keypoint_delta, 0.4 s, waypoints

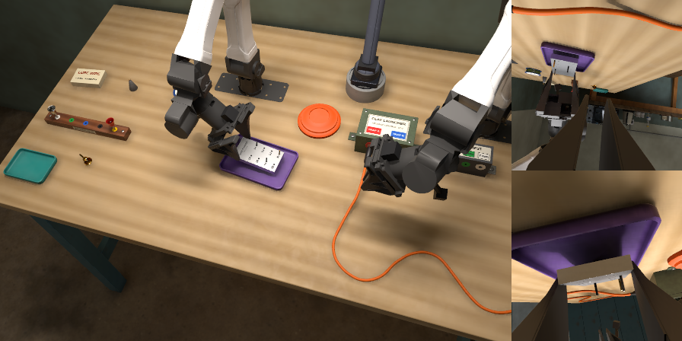R -135 937 682, 63 73 -25, 41 -4 91, 60. L 140 858 511, -77 58 26, -33 -2 -94, 16. Camera 976, -9 83 54, 99 10 0

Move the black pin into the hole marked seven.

R503520500505494499504495490 L500500500500500500500500500
